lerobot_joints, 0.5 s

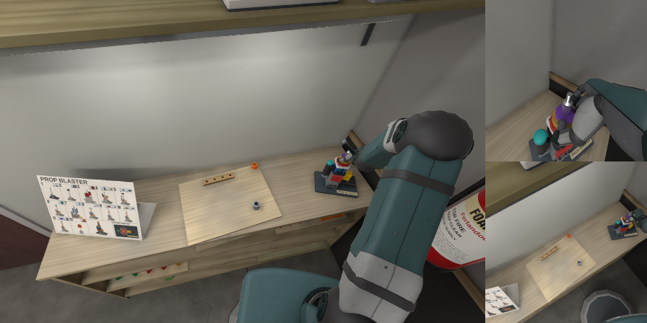R joints 16 46 104 -15 46, 684 -144 214, 39 34 -86, 63 -78 -2, 22, tips 17 21 106, 17 72 108, 6 44 67. Torso joints 781. Base. Head 11 51. Camera 15 187 927, 61 12 -78, 19 -98 0
{"j1.pos": 16.1, "j2.pos": 45.8, "j3.pos": 103.8, "j4.pos": -15.3, "j5.pos": 46.0, "grip.pos": 22, "thumb_x.pos": 16.7, "thumb_y.pos": 21.5, "thumb_z.pos": 106.3, "index_x.pos": 16.6, "index_y.pos": 71.7, "index_z.pos": 107.8, "middle_x.pos": 6.1, "middle_y.pos": 44.3, "middle_z.pos": 67.5, "t1.pos": 780.8, "forward.pos": 0.0, "left.pos": 0.0, "turn_left.pos": 0.0, "pan.pos": 10.8, "tilt.pos": 51.3}

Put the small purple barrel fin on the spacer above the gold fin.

{"j1.pos": 16.2, "j2.pos": 45.8, "j3.pos": 103.8, "j4.pos": -15.3, "j5.pos": 46.0, "grip.pos": 31, "thumb_x.pos": 16.1, "thumb_y.pos": 16.5, "thumb_z.pos": 107.1, "index_x.pos": 15.6, "index_y.pos": 76.7, "index_z.pos": 108.0, "middle_x.pos": 6.1, "middle_y.pos": 43.8, "middle_z.pos": 70.0, "t1.pos": 780.9, "forward.pos": 0.0, "left.pos": 0.0, "turn_left.pos": 0.0, "pan.pos": 10.8, "tilt.pos": 51.3}
